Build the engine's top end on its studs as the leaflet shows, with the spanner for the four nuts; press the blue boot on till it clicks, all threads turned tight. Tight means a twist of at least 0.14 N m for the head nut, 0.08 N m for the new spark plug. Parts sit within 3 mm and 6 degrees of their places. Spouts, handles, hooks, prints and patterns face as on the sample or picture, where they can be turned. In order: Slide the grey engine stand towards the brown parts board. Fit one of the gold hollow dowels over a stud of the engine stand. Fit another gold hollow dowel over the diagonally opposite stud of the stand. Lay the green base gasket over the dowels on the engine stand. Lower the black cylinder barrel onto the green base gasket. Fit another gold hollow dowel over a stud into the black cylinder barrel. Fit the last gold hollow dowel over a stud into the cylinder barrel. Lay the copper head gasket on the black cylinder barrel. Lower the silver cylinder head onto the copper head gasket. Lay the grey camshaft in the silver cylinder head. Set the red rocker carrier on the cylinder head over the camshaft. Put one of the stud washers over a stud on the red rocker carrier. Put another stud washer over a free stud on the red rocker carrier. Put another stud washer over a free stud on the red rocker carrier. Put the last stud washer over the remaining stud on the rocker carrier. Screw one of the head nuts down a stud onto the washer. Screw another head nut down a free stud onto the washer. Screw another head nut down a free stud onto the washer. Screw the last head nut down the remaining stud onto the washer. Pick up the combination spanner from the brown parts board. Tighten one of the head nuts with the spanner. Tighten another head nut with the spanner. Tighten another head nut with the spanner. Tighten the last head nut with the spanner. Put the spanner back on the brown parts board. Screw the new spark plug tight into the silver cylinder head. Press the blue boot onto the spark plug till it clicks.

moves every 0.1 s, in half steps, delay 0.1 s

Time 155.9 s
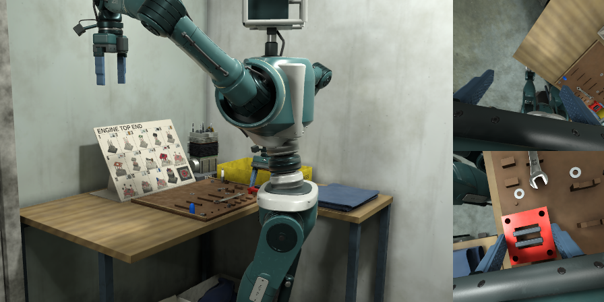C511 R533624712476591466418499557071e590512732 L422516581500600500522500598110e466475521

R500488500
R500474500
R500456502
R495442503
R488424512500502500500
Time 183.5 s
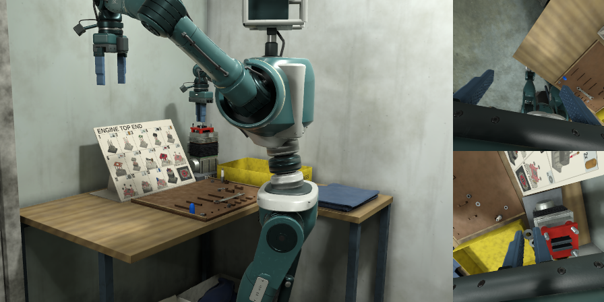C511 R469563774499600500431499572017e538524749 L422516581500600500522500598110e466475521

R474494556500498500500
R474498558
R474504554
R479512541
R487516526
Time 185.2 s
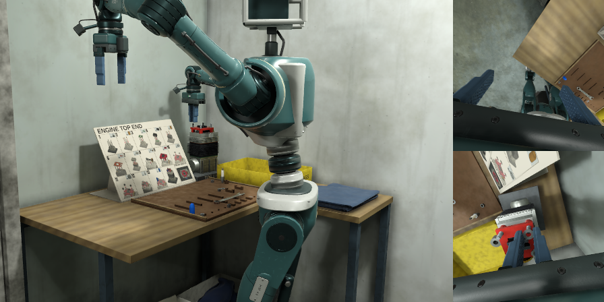C511 R461567791499600500430499571017e521525747 L423516581500600500522500598110e466475521

R500510500
R500510500
R500510500
R500512500
R500512500
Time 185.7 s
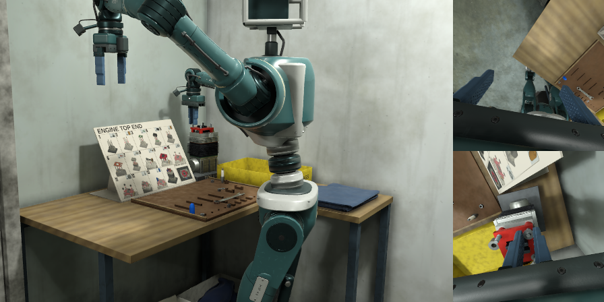C511 R461570791499600500430499571017e521526747 L422516581500600500522500598110e466475521

R500510500
R500508500
R500510500
hold
R500504500
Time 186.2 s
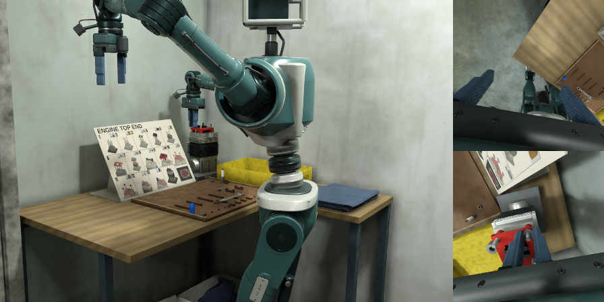C511 R461572791499600500430499571017e522527747 L423516581500600500522500598110e466475521

hold
hold
R500500500500500500510
hold
hold
hold
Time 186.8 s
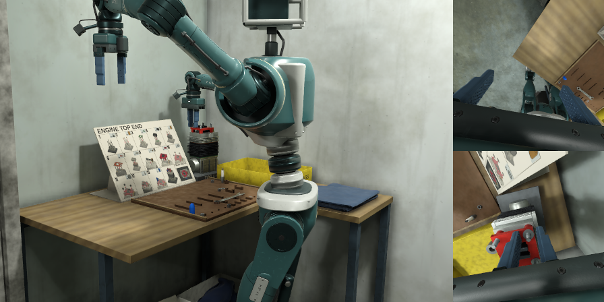C511 R461572791499600500430499571027e522527747 L423516581500600500522500598110e466475521

R500498500
hold
R500496500
R500492500
R500482502
R500472500
R500470500
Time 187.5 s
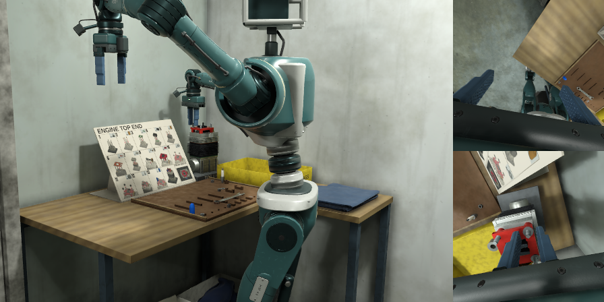C511 R461569791499600500430499571027e521526747 L422516581500600500522500598110e466475521

R500474500
R500486500
hold
hold
hold
R501488494
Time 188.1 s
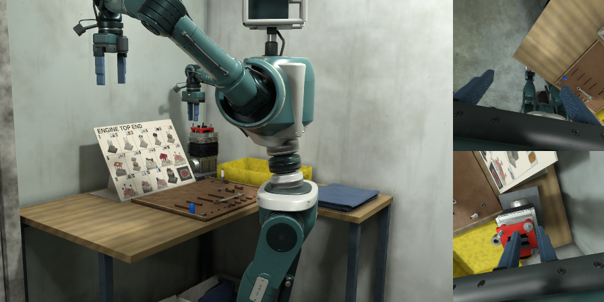C511 R461565791499600500430499571027e521525747 L423516581500600500522500598110e466475521

R503476484500502500500
R509478459500510500500
R514490431500522500500
R519510412500534500500
R523530402498542500500
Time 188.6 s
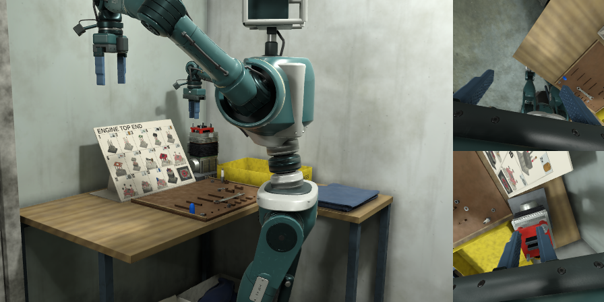C511 R463561780498600501438499579027e528525748 L423516581500600500522500598110e466475521

R523548399498548500500
R521556402498554500500
R519564410498558500500
R518574416498558500500
R515580421498558500500
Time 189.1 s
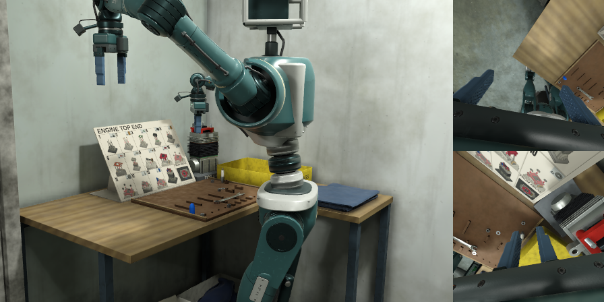C511 R469578753499600501486499599027e545525749 L423516581500600500522500598110e466475521

R514586429498556500500
R512592441498552500500
R510596453500546500500
R508588467500536500500
R506576479500526502500
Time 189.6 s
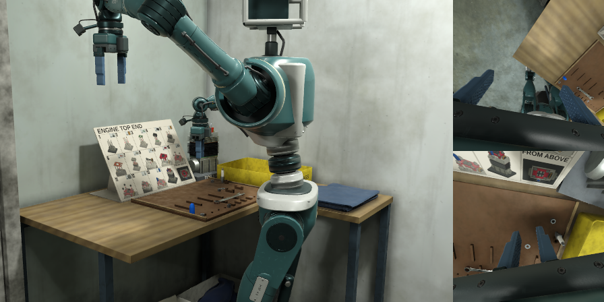C511 R472600739499600500528500596027e546528749 L423516581500600500522500598110e466475521

R502558490500518502500
R501540496500510500500
R500520500
hold
R500500500
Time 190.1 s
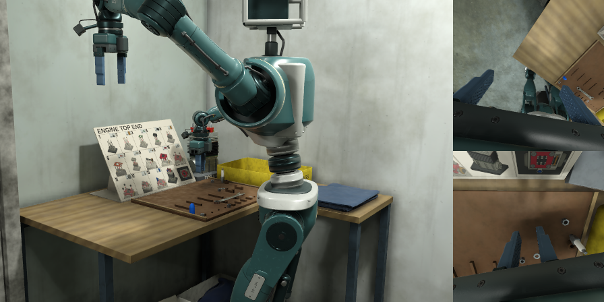C511 R472611737499600500539500592027e544532749 L423516581500600500522500598110e466475521

hold
B499501499
B493503489
B483507474
B475510462
B475510463
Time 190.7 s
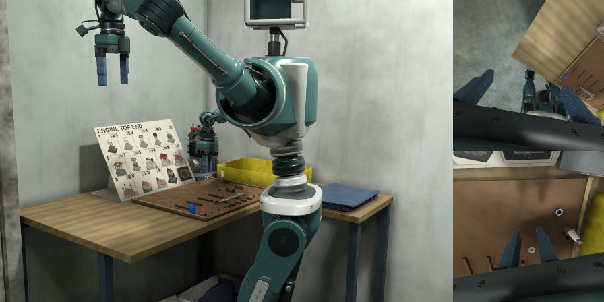C511 R486611737499600500545500590027e558532744 L426516586500600500528500596110e465475523

B484507477
hold
hold
hold
hold
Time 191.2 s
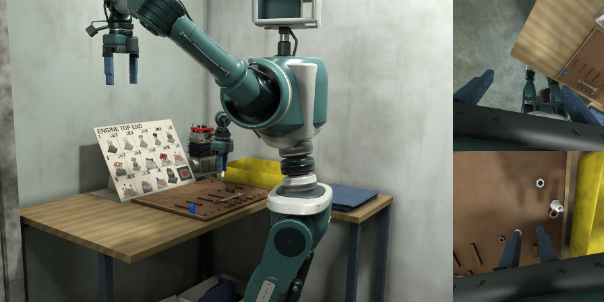C511 R494611737499600500548500588027e567532740 L428516587500600500532500595110e465475523

hold
hold
R500500500500500500504
R501494494
R503492484500496500500
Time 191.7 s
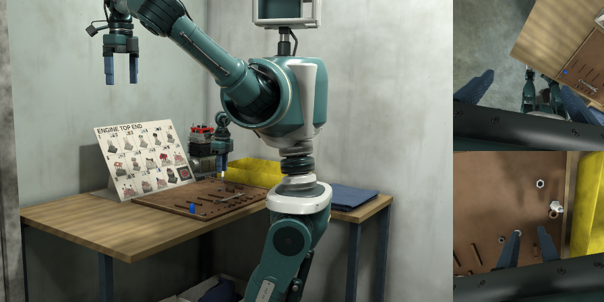C511 R495611737499600500548500588031e567532741 L428516587500600500532500595110e465475523

R505504470500492500500
R507520459500488500500
R507534461500486500500
R505540470500486500500
R503536482498490500500
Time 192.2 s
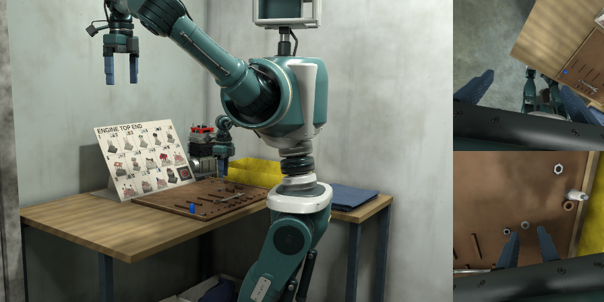C511 R496617727499600500538500592031e566534740 L429516587500600500532500595110e465475523

R501524492
R500514498500498500500
hold
hold
hold
R500508502500500500497
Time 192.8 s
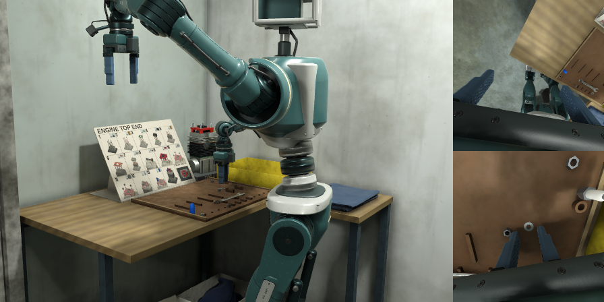C511 R496620726499600500536500593031e565536740 L428516587500600500532500595110e465475523

R498518502
R498522502
R500520500
R500518500
R500518500
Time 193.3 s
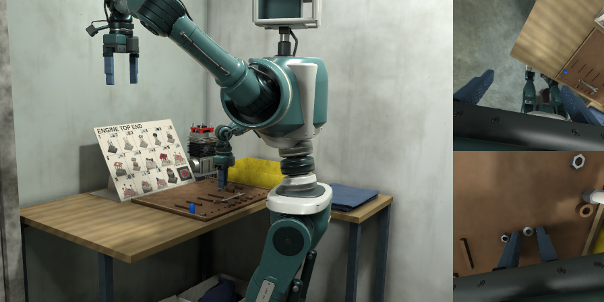C511 R496625727499600500536500593028e564538740 L428516587500600500532500595110e465475523

R500518500
R500516500
hold
R500512500
hold
hold
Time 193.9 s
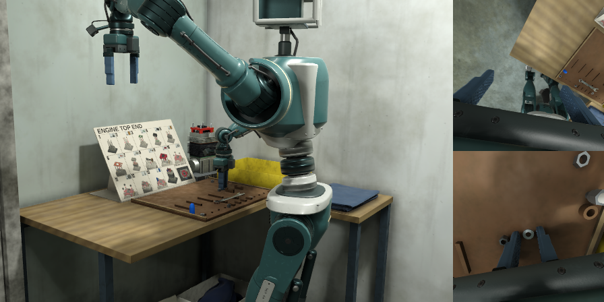C511 R496627727499600500536500593028e563539740 L429516587500600501532500595110e465475523

R500512500500500500481
hold
hold
hold
hold
hold
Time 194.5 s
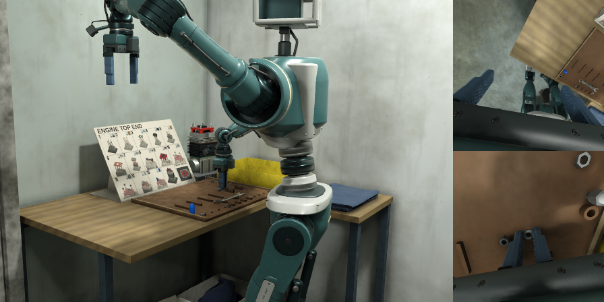C511 R496627727499600500536500593017e563539740 L429516587500600501532500595110e465475523

R502500500
R502486502
R500470502
R498458500
R500452502
R499448506
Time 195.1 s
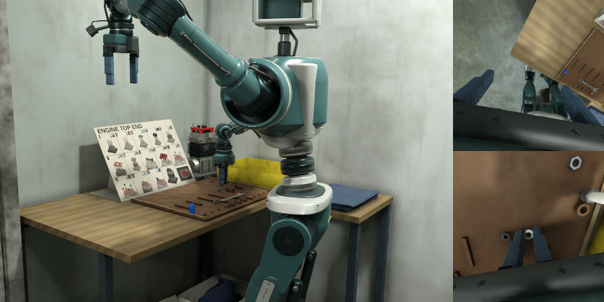C511 R496620727499600500536500593017e566536740 L429516587500600500532500595110e465475523

R498442510
R498440512
R495440517500498500500
R494442521
R494442525500498500500
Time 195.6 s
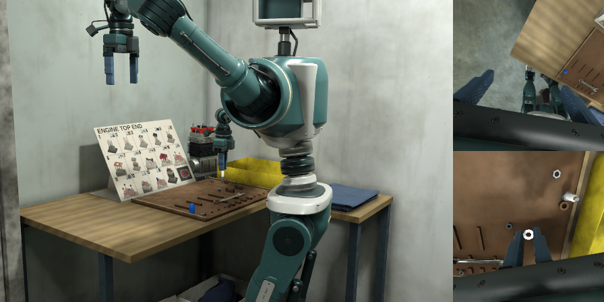C511 R495606730499600500536500593017e568531741 L429516587500600500532500595110e465475523

R493446527
R493446531500498500500
R492448533
R492450537500498500500
R489452541500498500500
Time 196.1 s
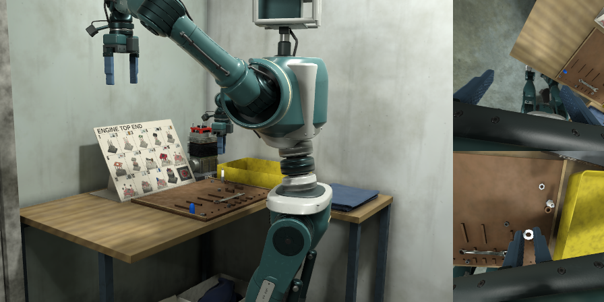C511 R494591738499600500534500594017e569527741 L428516587500600500532500595110e465475523

R489456543500496500500
R488458545
R490460547500498500500
R490462549500498500500
R488464549
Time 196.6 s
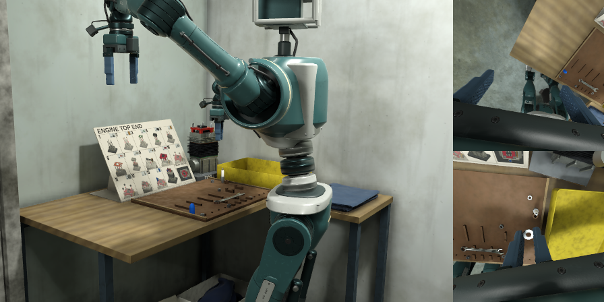C511 R491578751499600500531501595017e566527741 L428516587500600500532500595110e465475523

R487466551502498498500
R487468553502496498500
R487470555
R487472555500498500500e465494502
R487474555
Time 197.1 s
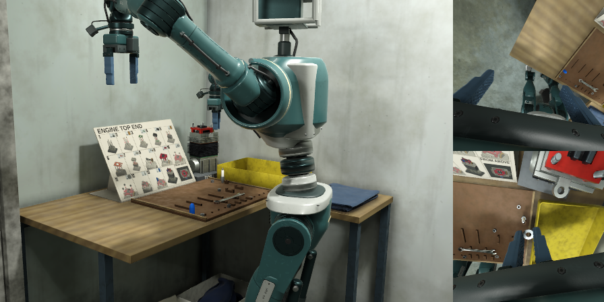C511 R487569765499600500529500596017e557528742 L428516587500600500532500595110e465475523

R488476559502498500500
R488482559
R486484558500498500500
R486488558500498500500
R486494560502498500500
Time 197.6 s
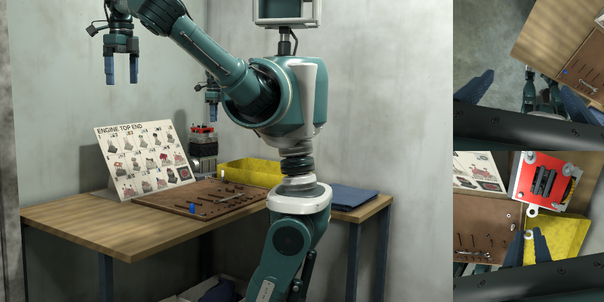C511 R483563780499600499527501596017e544526741 L428516587500600500532500595110e465475523

R486500558
R488508545
R493516527
R498512514
hold
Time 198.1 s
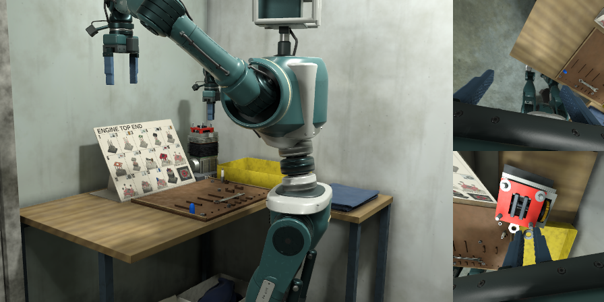C511 R481565791499600500527500596017e533524739 L428516587500600500532500595110e465475523

hold
hold
R500502500
R500506500
R500508502
R500510502
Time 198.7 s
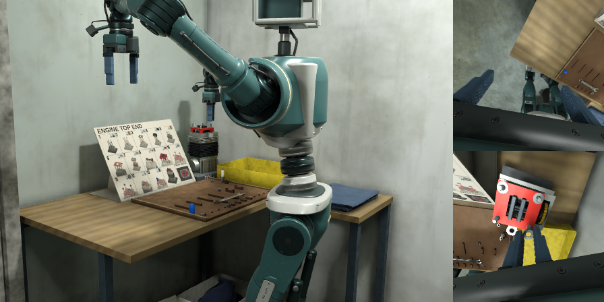C511 R481566792499600500527500596017e533524739 L428516587500600500532500595110e465475523

R500510500
R500510500
R500510500
R500510500
R500510500
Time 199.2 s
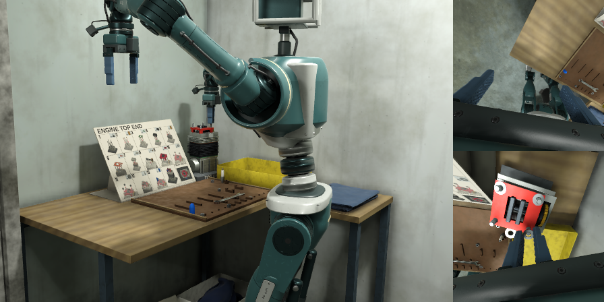C511 R481568792499600500527500596017e533525739 L428516587500600500532500595110e465475523

R500510500
R500510500
R500510500
R500510500
R500510500
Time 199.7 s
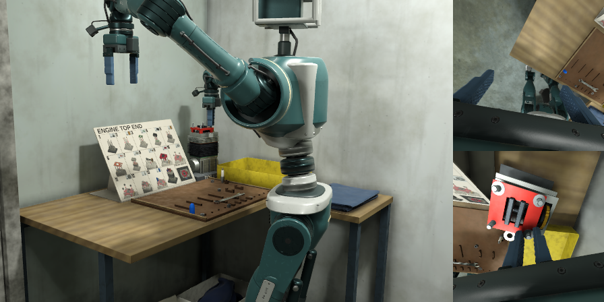C511 R481571792499600500527500596017e534526739 L428516587500600500532500595110e465475523

R500508500
hold
R500502500
hold
hold
R500500500500500500514
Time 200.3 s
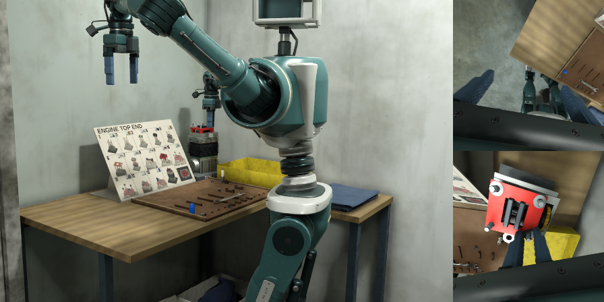C511 R481572792499600500527500596017e534527739 L428516587500600500532500595110e465475523

hold
R500498500
R500496500
R500486500
R500476498
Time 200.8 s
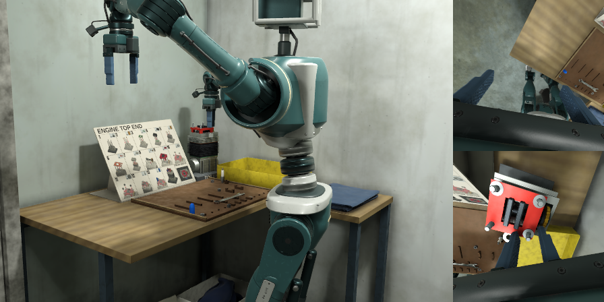C511 R481571792499600500527500596031e534526739 L428516587500600500532500595110e465475523

R504458487
R511450473
R522470453500496500500
R532498432500490500500
R538516419498486500500
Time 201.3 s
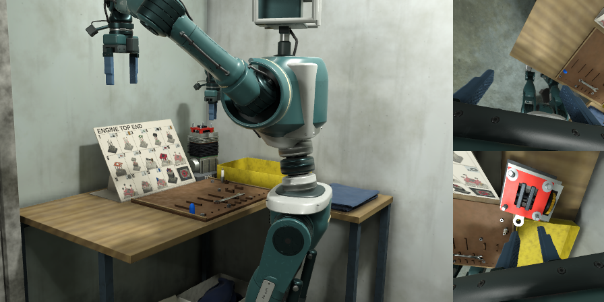C511 R485563782499600501524499597031e547526741 L428516587500600500532500595110e465475523

R543528406498482500500
R547538394498478500500
R549544391498474500500
R549548393498472500500
R547554394498470500500
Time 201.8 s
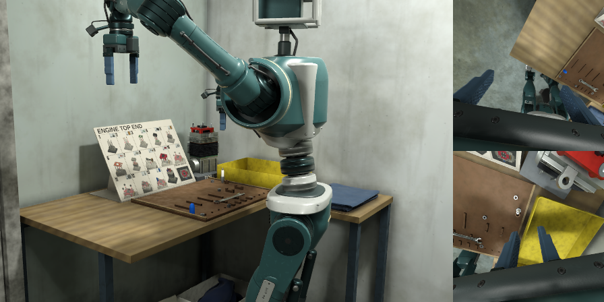C511 R496572758499600501505499600031e568525741 L429516587500600500532500595110e465475523

R547556394498468500500
R546558396498468500500
R546560398498468500500
R544562400496468499500
R543564402498468500500
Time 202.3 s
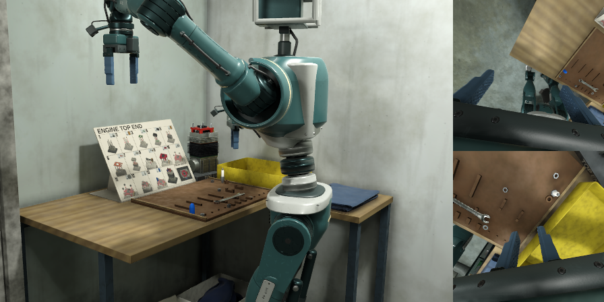C511 R509587731499600501476499597031e582517738 L429516587500600500532500595110e465475523

R543568404498470500500
R543570406498474500500
R540574411498476500500
R536576419500478502500
R530574434500482502500
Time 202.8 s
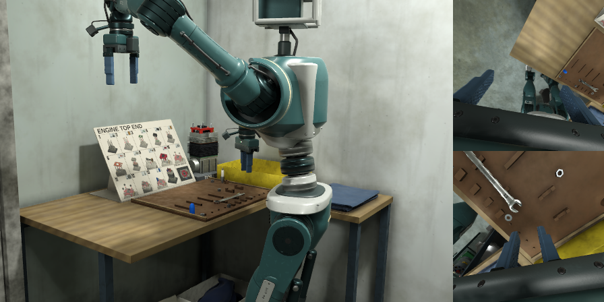C511 R521609704499600500451499587031e580521739 L428516587500600500532500595110e465475523

R522564453500488500500
R513550474
R506534489500498500500
R500516498
hold
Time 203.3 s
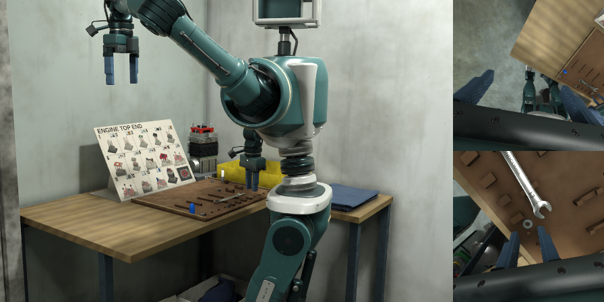C511 R524620697499600500446499584031e576529739 L428516587500600500532500595110e465475523

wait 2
R500500500
R500500500500500500492
R500506500
R500516500
R500520500
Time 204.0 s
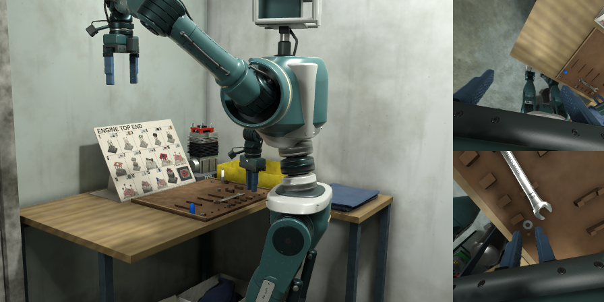C511 R524621697499600500446499584023e575529739 L428516587500600500532500595110e465475523

R500520502
R500520500
R500520500
R500518500
R500516500
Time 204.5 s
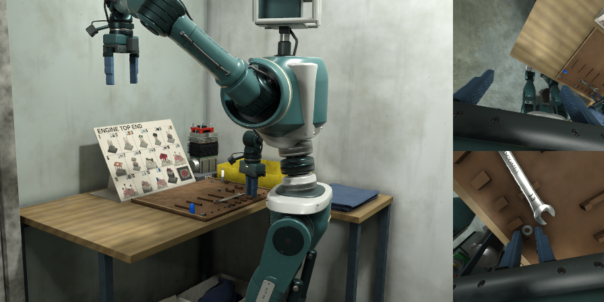C511 R524627697499600500446499584023e573533739 L428516587500600500532500595110e465475523

R500512500
hold
hold
R500512500500500500486
hold
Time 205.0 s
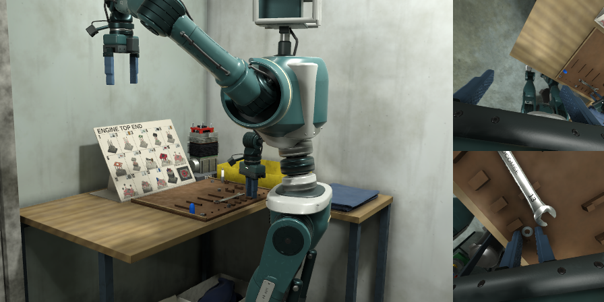C511 R524627697499600500446499584018e573533739 L429516587500600501532500595110e465475523

hold
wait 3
R500500502
R500488502
R498472502
R498460502
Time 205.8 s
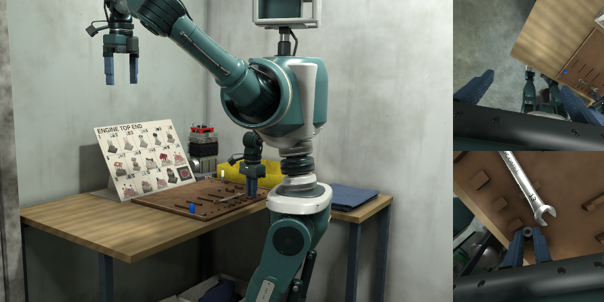C511 R524625697499600500446499584017e574532739 L428516587500600500532500595110e465475523

R497454508
R494450509
R489448516
R486446522500498498500
R481448527500496500500
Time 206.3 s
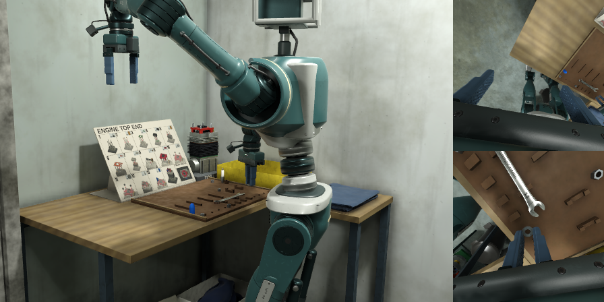C511 R522614699499600500446499584017e577525739 L428516587500600500532500595110e465475523

R478452531
R478454535500498500500
R475456536
R473460538500496500500
R475462540
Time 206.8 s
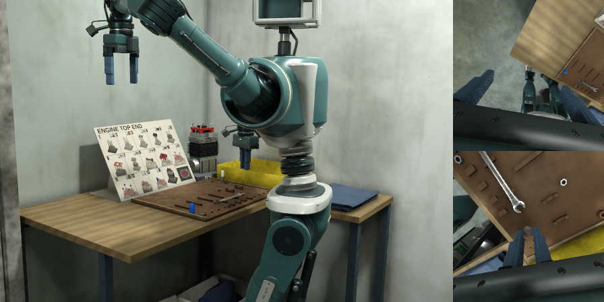C511 R517600708499600500444499583017e581519738 L429516587500600500532500595110e465475523

R474464542500496500500
R472466544
R470468544500496500500
R470468544
R470470544500496500500
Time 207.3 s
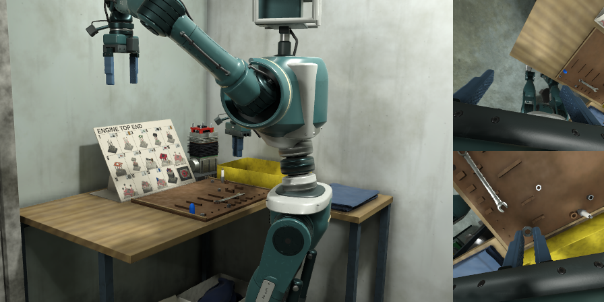C511 R509589720499600500440500580017e580518738 L428516587500600500532500595110e465475523

R470470546
R472470546502496500500
R472472546502496500500
R470474548500496500500
R470474548500496500500
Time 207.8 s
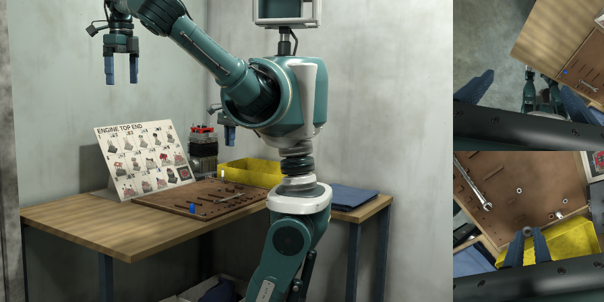C511 R501582731499600500438499578017e577521739 L428516587500600500532500595110e465475523

R470476548
R470476548502496500500
R470476548e468510507
R469476550500496500500e464508506
R469476550500496500500e461508505
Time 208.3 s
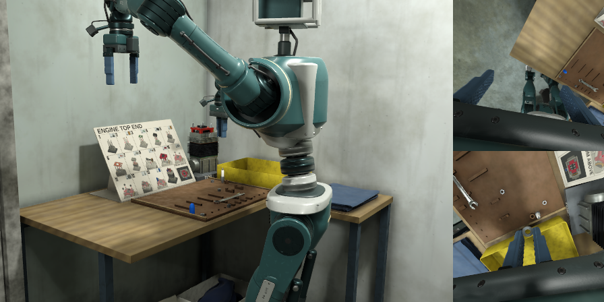C511 R492574745499600500435499576017e567526741 L428516587500600500532500595110e465475523

R469478550502496500500
R469478550502496500500
R471480550
R471480550500498500500
R469480550502496500500
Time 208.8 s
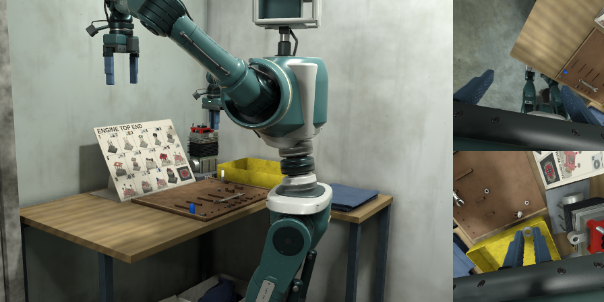C511 R485569757499600500433500574017e558528742 L428516587500600500532500595110e465475523

R469482550
R471482552500498500500
R470484554500498500500
R471486552502496500500
R470490554
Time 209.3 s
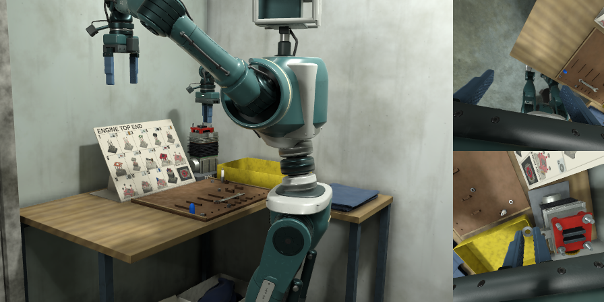C511 R476564772499600500431500572017e541527740 L428516587500600500532500595110e465475523

R475494552
R483506538
R490516523
R496514510
hold
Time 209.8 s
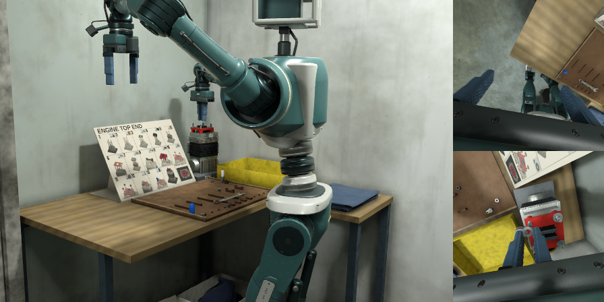C511 R471564782500600500430499571017e531525738 L428516587500600500532500595110e465475523

hold
hold
R500502502
R500508502
R500510500
R500510500
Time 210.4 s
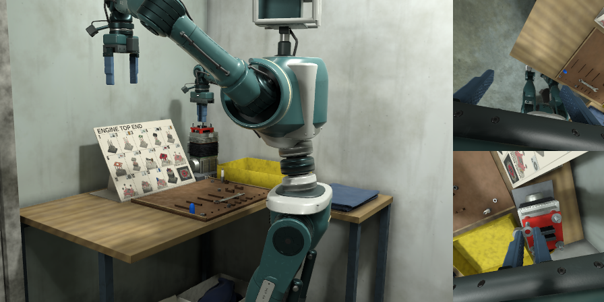C511 R471566782499600501430499571017e531526738 L428516587500600500532500595110e465475523

R500510500
R500512500
R500510500
R500510500
R500510500
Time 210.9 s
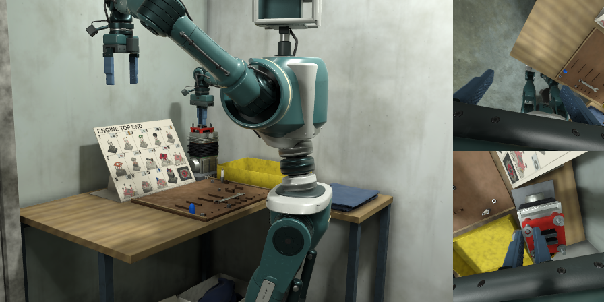C511 R471568782499600501430499571017e531527738 L428516587500600500532500595110e465475523

R500510500
R500510500
R500512500
R500510500
R500508500
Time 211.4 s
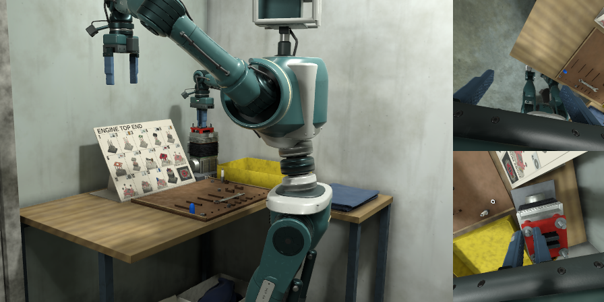C511 R471571782499600500430499571017e532528738 L428516587500600500532500595110e465475523

R500506500
R500504500
hold
hold
R500502500500500500514
R500500500
